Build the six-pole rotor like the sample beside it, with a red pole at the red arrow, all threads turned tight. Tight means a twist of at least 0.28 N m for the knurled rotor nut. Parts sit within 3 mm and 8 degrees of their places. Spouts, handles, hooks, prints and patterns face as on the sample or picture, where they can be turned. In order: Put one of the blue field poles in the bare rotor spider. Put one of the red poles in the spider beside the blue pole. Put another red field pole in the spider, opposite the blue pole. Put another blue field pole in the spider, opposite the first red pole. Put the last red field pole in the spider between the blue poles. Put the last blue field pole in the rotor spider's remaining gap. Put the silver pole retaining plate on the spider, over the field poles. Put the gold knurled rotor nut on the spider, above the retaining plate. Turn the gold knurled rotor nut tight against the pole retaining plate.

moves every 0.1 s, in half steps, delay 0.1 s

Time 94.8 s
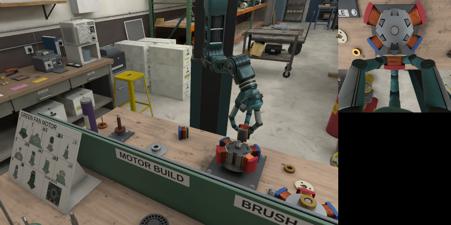C528 R570618435498600496451503587025t500473651i523513651m493504651e550570517

R500508502i463483475m535478466
R500512500i463483475m535478466
R500518500i463483475m535478466
R500522502i463483475m535478466
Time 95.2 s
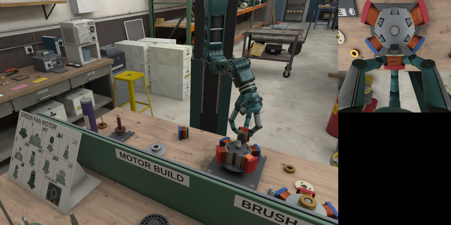C528 R570621435498600496451502587025t500473651i523513651m493504651e550570517

R500522502i463483475m535478466
R500522502i463483475m535478466
R500522502i463483475m535478466
R500520500i463483475m535478466
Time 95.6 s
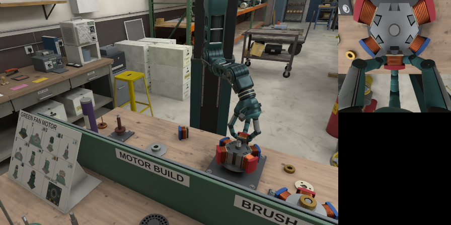C528 R570627435498600496451502587025t500473651i523513651m493504651e550570518

R500516500i463483475m535478466
R500512500t499530483i463483475m535478465
R500508500t499530483i463483475m535478465
R500508502t500516493i479491490m520487485
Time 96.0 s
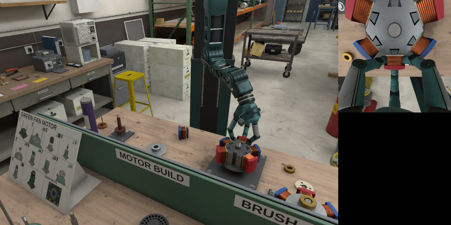C528 R570632435498600496451502587025t500473651i523513651m493504651e550570518

Rt500501500i499500500m501500500
R500498502t500499500i501500500m499500500
R500496502t500499500i501501500m499501500
Rt500499499i501501499m499501499
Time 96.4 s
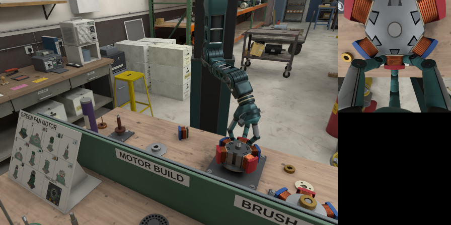C528 R570632435498600496451503587029t500471652i525514652m491505652e550570517

Rt500498499i502501499m499501499
Rt500492500i507504500m490506500
Rt500492501i508505501m485508500
Rt500496501i509505502m483510501
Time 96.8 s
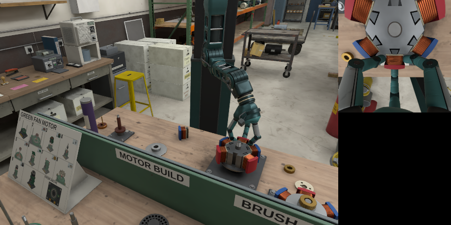C528 R570632435498600496451503587039t500466651i527516651m485508652e550570518

R498492500t500500501i509505502
R496476499i509505502
R491460505502500498500t500499500i510506500m495503500
R482448514504498499500t500501500i501500500m497502500
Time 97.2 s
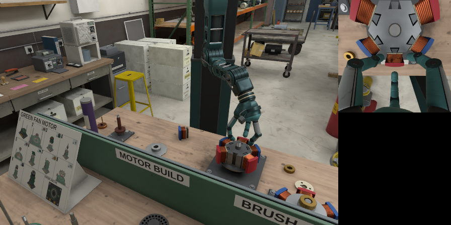C528 R569628435498600496451503587057t500464653i536521653m471517653e550570518

R464450529507496497500i496498500
R439462548507496497500t500501500i493496500
R424478562508496497500
R418494565508494497500
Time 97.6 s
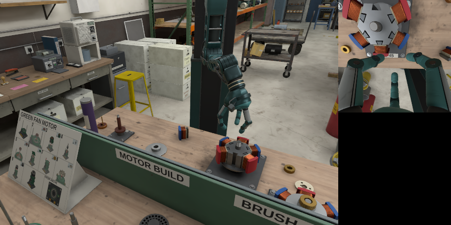C528 R559619443500600500449500586057t500464652i533519653m469518653e550570523

R416504563508494497500
R415510561508494497500
R413512556506496499500
R409512554
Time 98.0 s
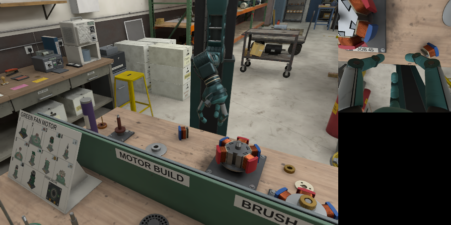C528 R541619457503600505445498583056t500464652i532518653m469518653e555569529

R406514553500498502500
R406518551
R410524548497500504500
R417532543495502505500
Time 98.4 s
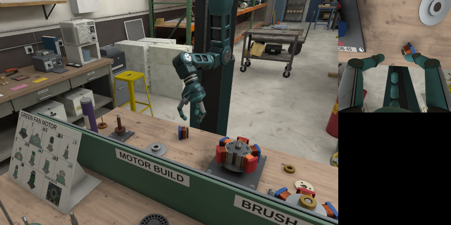C528 R521623469503600504444499583056t500464652i532518653m469518653e560569525

R437538533497502506500
R458540522497500504500
R478532513497500504500
R491514507
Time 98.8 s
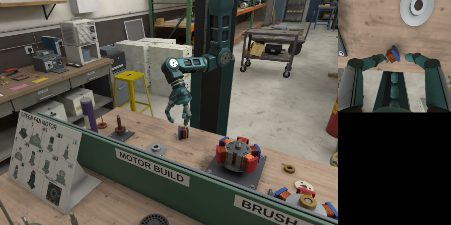C528 R509631475501600500445501583056t500464652i532518653m469518653e558570520

hold
R500500500
hold
hold
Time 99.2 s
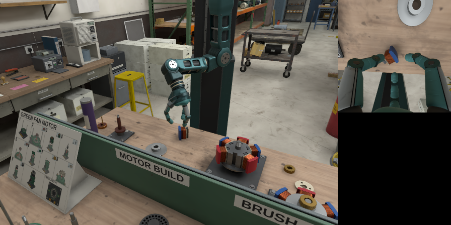C528 R509632476500600500445500583056t500464652i532518653m469518653e558570519

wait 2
R500508500
R500518500
R500528498
R500534498
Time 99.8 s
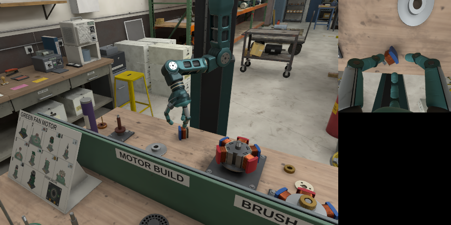C528 R509633476500600500445500583056t500464652i532518653m469518653e558570519

R500536500
R500534500t500503500i497498500m503499500
R500528500t500503499i495497499m504498499
R500522500t500510497i487492496m513493496
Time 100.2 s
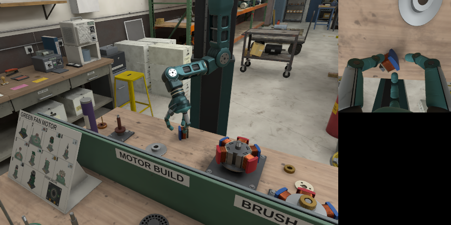C528 R509641475500600500445500583055t500465652i531518653m469518653e557570519

R500512500t500501500i498499500m502499500
Rt500508498i490494497m509495497
Rt500498502i505503502m496502502
Rt500496501i498499501
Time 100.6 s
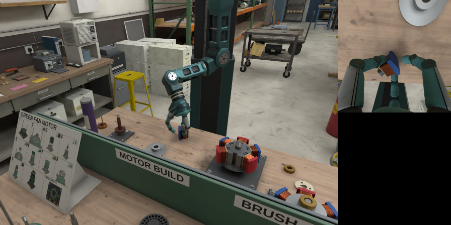C528 R509644475500600500445500583040t500470651i523513651m476514651e557570519

Rt500496501i499499502
Rm499501500
Ri496498500
Ri495497500
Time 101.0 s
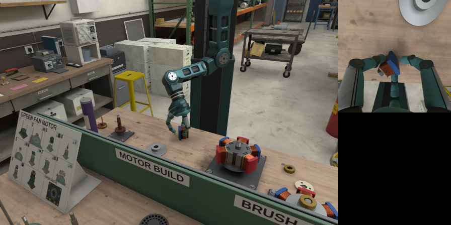C528 R509644475500600500445500583043t500467652i521512653m473516653e557570519

hold
Ri495497500
Ri495497500
Ri495497500
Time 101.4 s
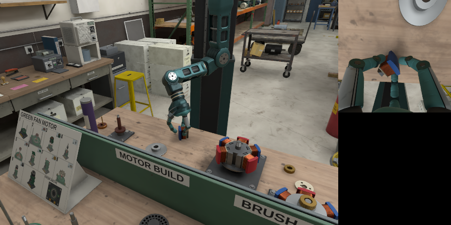C528 R509644475500600500445500583039t500467652i516509653m473516652e557570519

Ri495497500
Ri495497500
Ri495497499
Rt500508498i490494494m509495497
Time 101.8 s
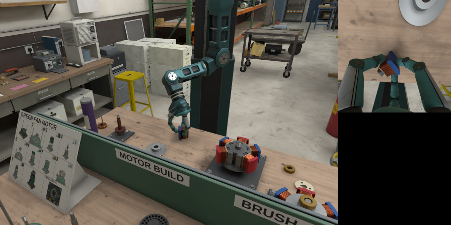C528 R509644475500600500445500583035t500467652i511506653m473516652e557570519

Rt500516495i481489487m519489492
Rt500522491i476486480m526485487
Rt500513495i483490488m516491493
Ri484491488
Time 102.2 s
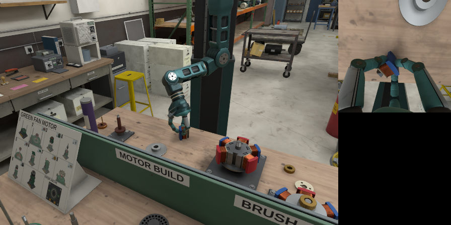C528 R509644475500600500445500583026t500471651i508505651m477513651e557570519

Ri484491489
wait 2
R500480498t500518492i477487482m523487488
R501460496502498500500t500520491i475485479m525486486
R504438484500492500500t500524489i472484476m529484482
R508416471500484498500t500527486i469482471m532482478
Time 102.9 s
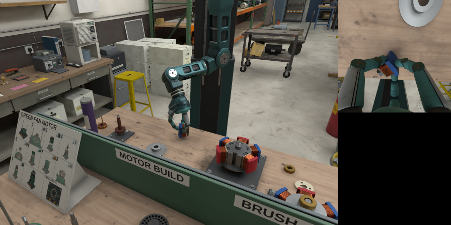C528 R509639475500600501444499583026t500471651i508504651m478513651e557570519

R512404455500476498500t500530484i467481467m535480474
R516406442500470500500
R526422429500468500500i467481468
R536438416500468498500t500529485m535481475
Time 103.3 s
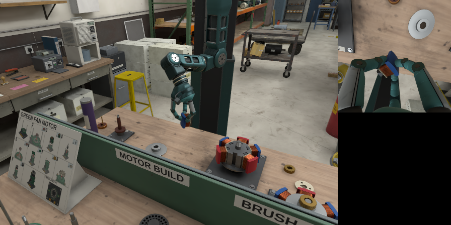C528 R512620464499600501429499570025t500472651i507504650m478513651e553570517

R546456408498468498500
R550472404498468498500
R554482405500470498500
R556484403498470498500
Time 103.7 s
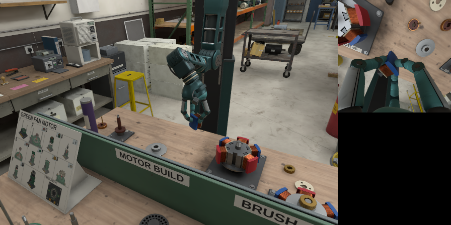C528 R522612444499600501414499551025t500472651i507504650m478513651e544570508

R560486408498470498500
R562486408498470498500
R565488410498470498500
R565492412498470498500
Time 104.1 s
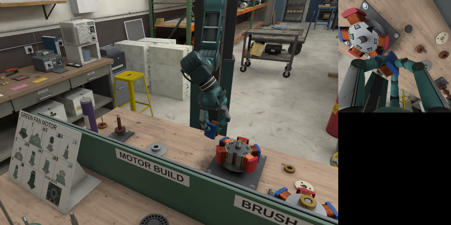C528 R536610423500600501405499530025t500472651i507504650m478513651e541567491

R561504416498470500500i467481469m535481475
R553516425500472500500m535481474
R538526443500478498500m535481474
R522528463498484498500m535481474
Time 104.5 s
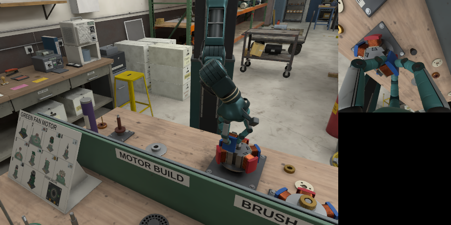C528 R549613406499600501400499509025t500472651i507504650m478513651e542559474

R507518483m535481474
Rm535481474
Rm535481475
Rm536481475
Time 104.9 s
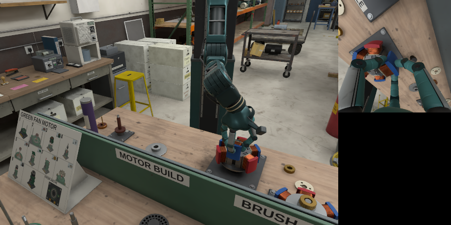C528 R550616402500600500400500504025t500472651i507504650m478513651e543556468

Ri468481470m536481475
Rm536482475
Rm536482475
Rt500529484m536482474
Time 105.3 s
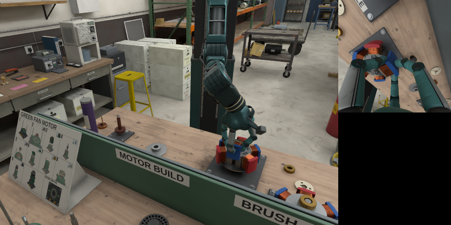C528 R550617402500600500400500504025t500472651i507504650m478513651e543556468

Rm536482474
Rm536482474
Rm536482474
R500496502504498499500m536482474
R500498502507498497500m536482474
R500498500507500497500m536482474
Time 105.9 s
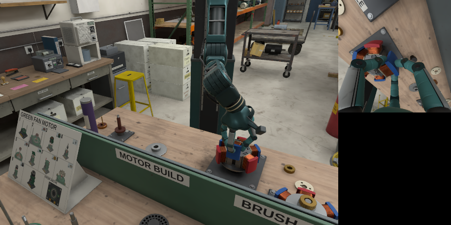C528 R550617403500600501400500503025t500472651i507504650m478513651e543556468

R500500502507500497500m536482474
R498498500505500495500m536482474
R498498500505500495500m536482474
R500502502m536482474
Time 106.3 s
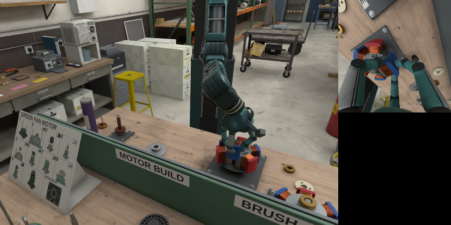C528 R550617403503600506400503503025t500472651i507504650m478513651e542554465

R500506502502500500500i468481471m536482474
R500506502m536482474
R500508500m536482474
R500514500m536482474
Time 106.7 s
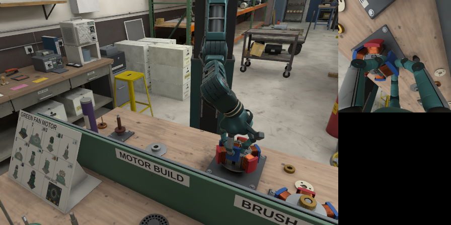C528 R550619403504600507400503503025t500472651i507504651m478513651e541553464

R500520502m536482474
R500522502m537482474
R500522500m537482474
R500522500m537483474
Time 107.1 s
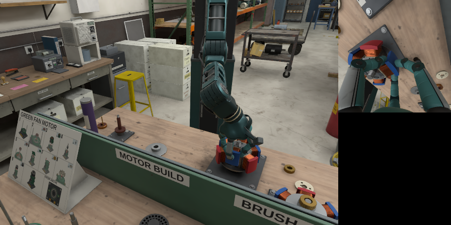C528 R550624403504600507400503503025t500472651i507504651m478513651e541552463

R500522500m537483474
R500518500m537483473
R500514502m537483473
R500510502m537483473
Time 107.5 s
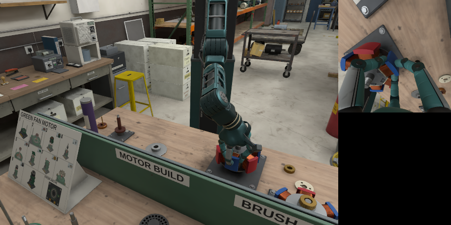C528 R550630403504600507400503503025t500472651i507504651m478513651e541550460

R500510500t500523489i475485480m529486482
Rt500508497i490494494m511495495
R500496502t500499500i501500500m500500501
Rt500499500m499500500
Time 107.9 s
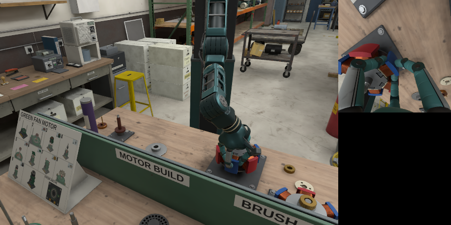C528 R550632403504600507400503503026t500472651i508504651m478513651e541548458

R500496502t500499500i501501500m499501500
Rt500499499i501501499m498501499
Rt500495500i506503500m495503500
Rt500492500i513507500m493504500
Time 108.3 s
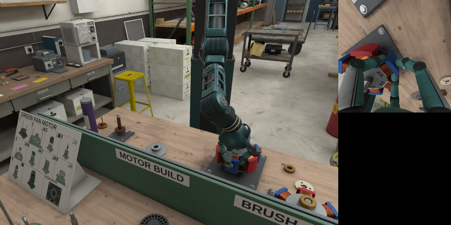C528 R550632403504600507400503503031t500469651i510506651m476514651e541549459

Rt500494501i516509501m492505501
Rt500498501i514508501m492505501
R500498502t500501501i509505501m491505502
R500484502t500503501
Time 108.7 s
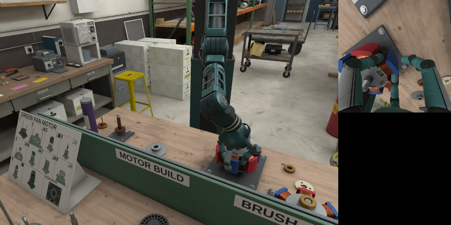C528 R550631403504600507400503503050t500462652i525514652m471517651e541549459

R497468504t500503500m494504501
R486450510498504500500i501501500m498501501
R471444522498512502500m504498500
R444456536500520502500m506496500
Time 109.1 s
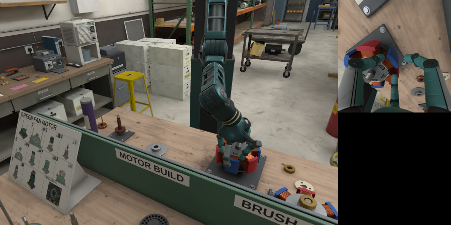C528 R549625404504600507400503504057t500465652i529517652m464521653e541553464

R418472549500526502500
R404490551499530504500
R402502549499530504500
R402508551497530504500
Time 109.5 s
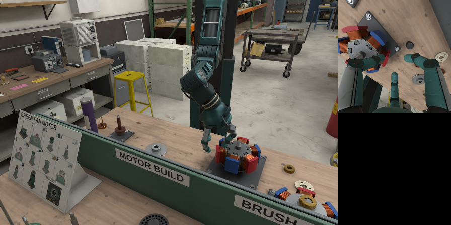C528 R533618413503600505403502522053t500465652i529517652m469518653e536560476

R404510551497530504500
R407510557499530504500
R410508562499530504500
R412508564497530504500
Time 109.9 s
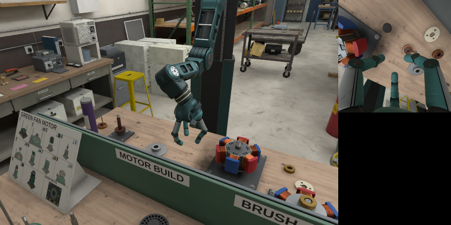C528 R512620425502600503410501544053t500465652i529517652m470518653e531563486

R414510566497530504500
R417518569498530502500
R424528568500530502500
R441546560500528502500
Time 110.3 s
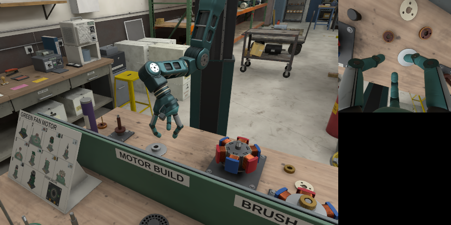C528 R493623440501600500423501564053t500465652i529517652m470518653e528565495

R456560552500526502500
R473558536502522502500
R487546522502516502500
R495526509
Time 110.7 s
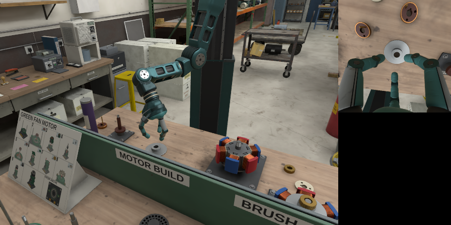C528 R482634451501600500437500578053t500465652i529517652m470518653e526565500

hold
hold
hold
hold
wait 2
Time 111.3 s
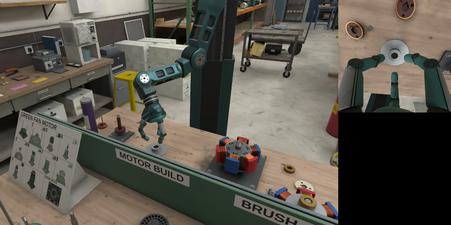C528 R482637452500600500439500580053t500465652i529517652m470518653e526566500

hold
hold
R500502498
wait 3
R500508500
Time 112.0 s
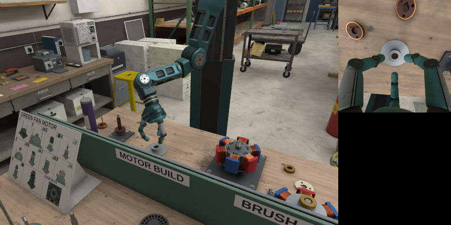C528 R482638452500600500439500580053t500465652i529517652m470518653e526565500

R500518500
R500526500500502500500
R500532500
R500536502
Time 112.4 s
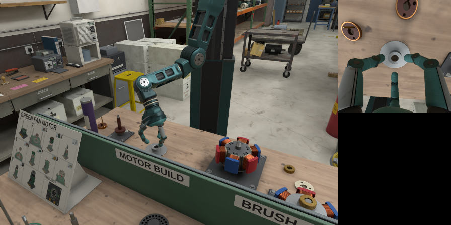C528 R482642452500600500440500580053t500465652i529517652m470518653e525565499

R500534502498500500500t500502500i498499500m503498499
R500528500t500504500i496498500m505497499
R500522500t500504500m505497500
R500512500t500504500i496498500m504498500
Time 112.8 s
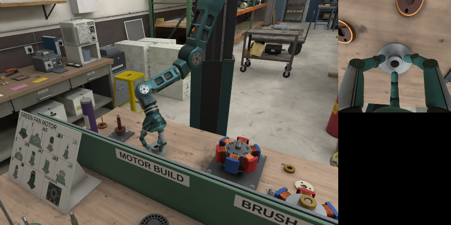C528 R482649452500600500440500580047t500468652i527516652m473516652e522564498

Rt500503499i496498499m504498499
Rt500510497i488493495m512493495
Rt500504500i501500500m500500501
Rt500499501i498499500m502499500
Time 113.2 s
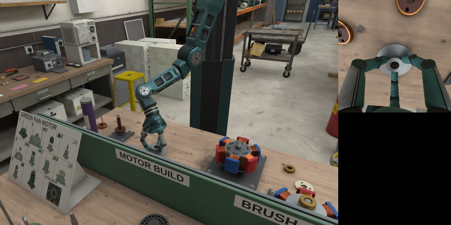C528 R482650452500600500440500580038t500473651i524514652m476514652e522564498

Rt500507497i488493495m512493495
Rt500516493i477487489m523487488
Rt500520491i474485485m526485485
Ri475486486
Rt500518492
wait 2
R500480500t500521490i472484483m528484483
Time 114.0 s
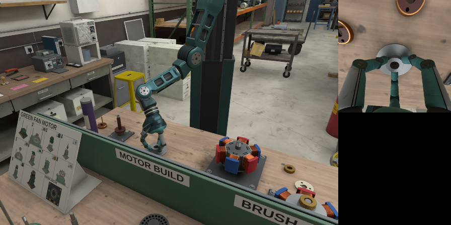C528 R482650452500600500440500580036t500474651i523513651m477513652e522564498

R502458498t500522489i471483482m529483482
R510436487500494500500
R523418477500486500500
R537408465500478500500
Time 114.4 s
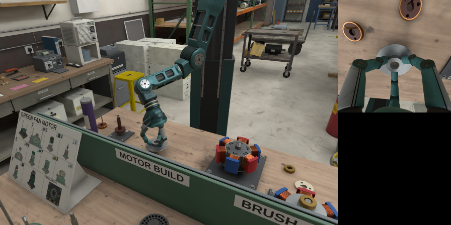C528 R483640450500600500437500578035t500474651i523513651m478513652e525565499

R551410457500474500500
R564422449500472500500
R577438444500472500500
R585452443500474500500
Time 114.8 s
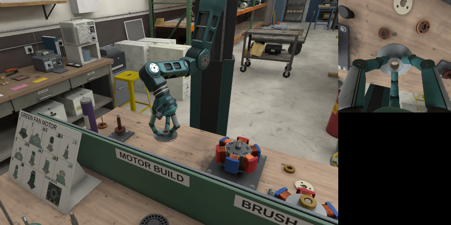C528 R495622440500600500423500564035t500474651i523513651m478513652e530566497

R591460446500474498500
R596464449500474498500
R600468454500474498500
R603476460498474500500
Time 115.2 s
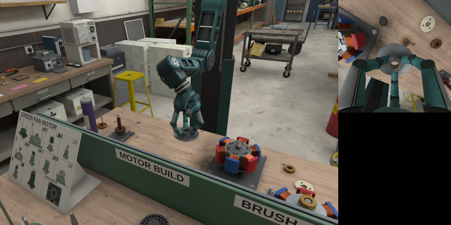C528 R516614429500600500412500548035t500474651i523513651m478513652e535566493

R606482465498472500500
R609486471498472498500
R609488475500474498500
R606494481500476498500
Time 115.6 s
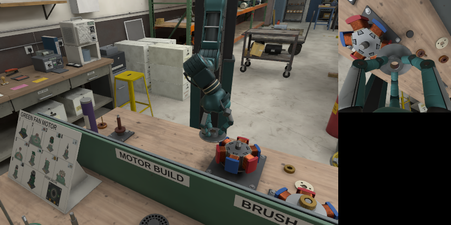C528 R539611421500600500404500528035t500474651i523513651m478513652e541566489

R597502486498478498500
R576512493498480500500
R551518497498486500500
R524512501500492498500
